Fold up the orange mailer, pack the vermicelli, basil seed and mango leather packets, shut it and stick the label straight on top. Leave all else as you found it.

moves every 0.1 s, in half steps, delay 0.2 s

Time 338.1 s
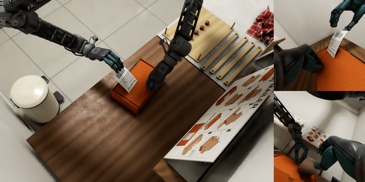C565 R489735387571550450541413471032t515522624i521569625m504569625r488570622e401659394 L526753376476596485555526579000t514455623i522448626m503450624r488449621e580686483

Lt502487495i498509496m501503499
Lt503483493i498511495m501504499
Rt500499500 Lt503482492i498511495m501505498
L503498503t504483493i498512495
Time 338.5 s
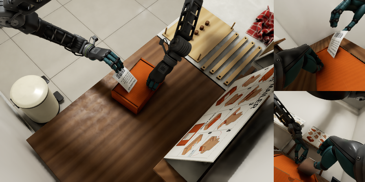C565 R489735387571550450541413471032t515522624i521569625m504569625r488570622e401659394 L526753376476596485555526579000t513454623i522450625m504450624r488449621e580686483

L503474503
L488466511
L461476524t503486494i496510495
L439494536t503488495i496509496m501505498e440490533
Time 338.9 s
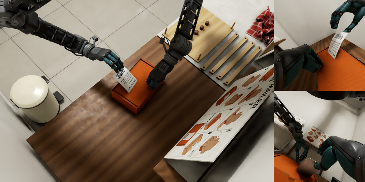C565 R489735387571550450541413471033t515521624i521569625m504569625r488570622e401659394 L525749378477596485555526579000t514452622i524451625m504450625r488449621e578686485

L431500539500502500500t503490496i497508497e434486533
L447506529t502497498i499504498m500502499
L473516515t501503500i500502499m499501500
L495526503i500501500m499500500
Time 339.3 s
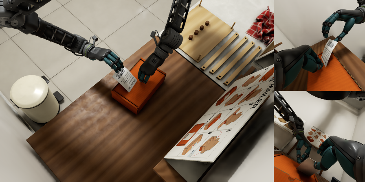C565 R489735387571550450541413471033t515521624i521569625m504569625r488570622e401659394 L514749384476596486556525579000t513453623i522449626m504449625r488449621e567683491

L502528500
L502522500
hold
L500494502
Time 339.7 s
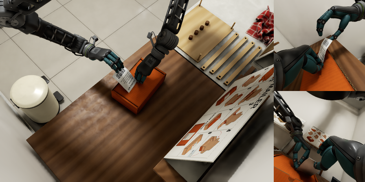C565 R489735387571550450541413471033t515521624i521569625m504569625r488570622e401659394 L513754385476596485556526579000t513456623i522449626m503450625r488449621e567684489

L500470502
L486464510
L463480525m500501500
L457504533500500500500e457482525
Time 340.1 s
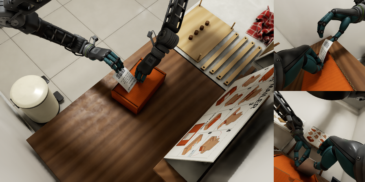C565 R489735387571550450541413471033t515521624i521569625m504569625r488570622e401659394 L512749385477596485556526579000t513456623i522449626m503449625r488449621e565683492

L474518519
L495524503
L503526497
L500520500m501501499
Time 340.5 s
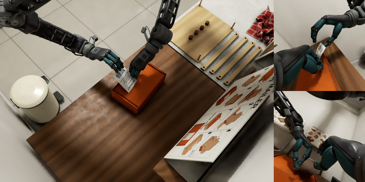C565 R489735387571550450541413471033t515521624i521569625m504569625r488570622e401659394 L507752389477596485556525579000t513456623i522449626m503450626r488449621e560681494

Rt500501500 L499512502
hold
Lt500500499
hold
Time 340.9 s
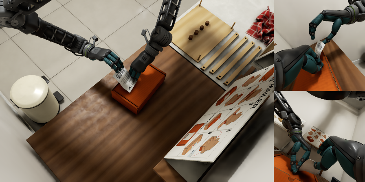C565 R489735387571550450541413471032t515522624i521569625m504569625r488570622e401659394 L507754389477596485556526579000t514456623i522449626m504450624r488449621e560682493

hold
hold
R498502500t500504499i500499500r500495500 Lm500500501
R497506503t500508499i500497500m500499500
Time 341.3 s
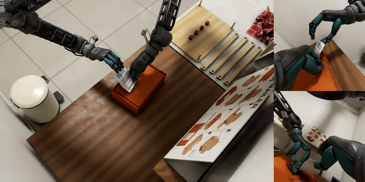C565 R489735387571550450541413471032t515522624i521569625m504569625r488570622e401659394 L507754389477596485556526579000t513457622i522449626m504450624r488449621e560682493

R497506503t501511498i499495499m500498500
R497506503t500506499i500497499m500499500
R498506500t500505499i500497499m500499500
R499506502t500499500i500501500 L501502504
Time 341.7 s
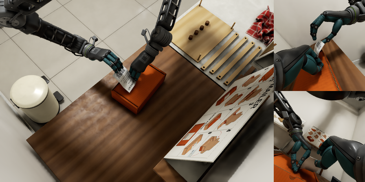C565 R488736388571550450541413471020t516531623i521565624m504567625r488565622e402659394 L507754389477596485556526579000t513457622i522449626m504450625r488449621e560682493

R497506503t500502500i500499500 L511490510
R497506503t500498500i500501500 L525478517
R499506502t500502500i500499500 L558474519t501499500e548490527
R499506502t500499500i500501500m500501500 L589482517e576490527
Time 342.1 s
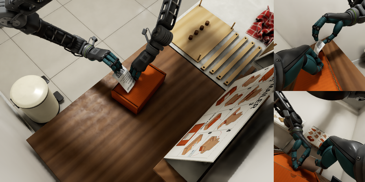C565 R487738388571550450541413471019t516532623i521564624m505567625r488565622e402660395 L509752391477596485556526579000t513457622i522449626m504450625r488449621e562681495

R500506500t500502500i500499500m499500500 L607488517500498500500e592488521
R498506500 L599494517e589484517
Rt500505499i500496500m500496500r500497500 L566506511
Rt500505499i500496500 L534516504
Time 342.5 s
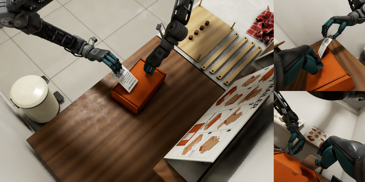C565 R487739388571550450541413471018t516533623i521564624m504567625r488565622e403661395 L528749395477596485555526579000t513457622i522449626m504450626r488449621e578678500

Ri500496499m500496499r500496500 L509524502
Rt500504499i500497499m500497499r500497500 L502526501
Ri500497500m500497500r500497500 L500518500m500501499
Rm500498500
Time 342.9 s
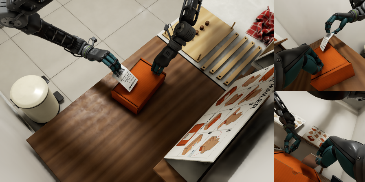C565 R487739388571550450541413471008t516538622i521559623m504563624r488561622e403661395 L532753395477596485555526579000t513457622i522449626m504450626r488449621e583678499

Rr500498500
Rt500502500i500498500m500498500r500498500 L500504502
hold
Rt500502500m500498500r500498500
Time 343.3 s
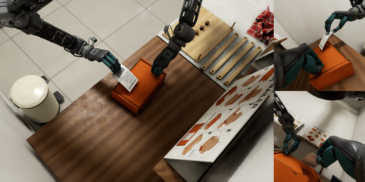C565 R487739388571550450541413471003t516540621i521557624m504560624r488558622e403661395 L532753395477596485555526579000t514457622i522449626m504450624r488449621e583678499

Rt500502500i500498500m500498500r500498500
Rt500502500m500498500
Rt500502500i500498499m500498500r500498500
Rt500503500i500497499m500498500r500498500
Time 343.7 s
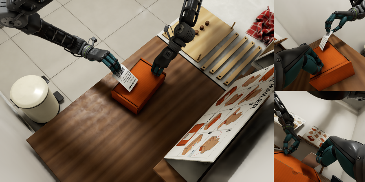C565 R487739388571550450541413471000t516542621i521555624m504558624r488556622e403661395 L532753395477596485555526579000t514457622i522449626m504450624r488449621e583678499

R506498501
R531496501500502500500t500503499
R557494498500504500500t500504499i499497499m500498499r500498500
R567500498500508500500
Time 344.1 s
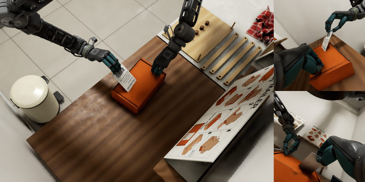C565 R491738388570550449540413471000t516543622i521555624m504557625r488554622e404661396 L532753395477596485555526579000t514457622i522449626m504450624r488449621e583678499

R565508498500512500500
R562514499500514500500i500496499m500498500
R557512498500512500500
R535508500
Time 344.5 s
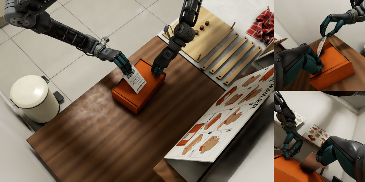C565 R504740388566549443538413468000t516543622i520555624m504556625r488552622e410667402 L532753395477596485555526579000t513457622i522449626m504450624r488449621e583678499

R512504499t501505498i500495499m500497499r500499500
hold
hold
R497510505t500506498r500499500
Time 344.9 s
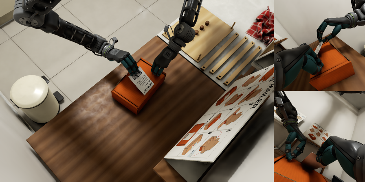C565 R507741388565550442537413467000t516543622i521554625m504555625r488552622e413669404 L532753395477596485555526579000t514457622i522449626m504450624r488449621e583678499

R494520508500502500500
R494528508
R494528508
R494528508
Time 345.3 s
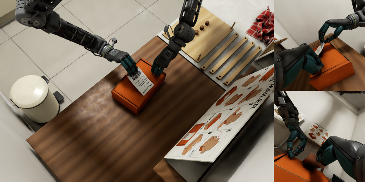C565 R506744389564550442537413467000t516543622i521554625m504555625r488551622e415671405 L532753395477596485555526579000t513457622i522449626m504450624r488449621e583678499

R494526508
R497516503
R498506500
hold
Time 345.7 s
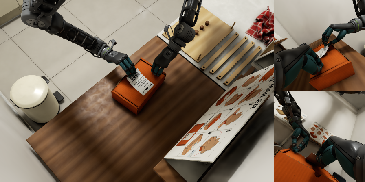C565 R505749390565549442537413467000t516543622i521554625m504555625r488551622e418673406 L532753395477596485555526579000t513457622i522449626m504450625r488449621e583678499

hold
R498500499500496500500t500507498
R497500497500494500500
R495500495500494500500r500499500e491498480
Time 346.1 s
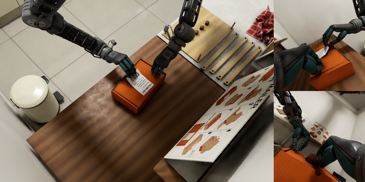C565 R505749390565550442537413467000t516543622i521554625m504555625r488551622e418673406 L532753395477596485555526579000t513457622i522449626m504450625r488449621e583678499

R494500493500494500500i500495498
R494500491500492500500i500494498
R496500493500492500500m500498500
hold
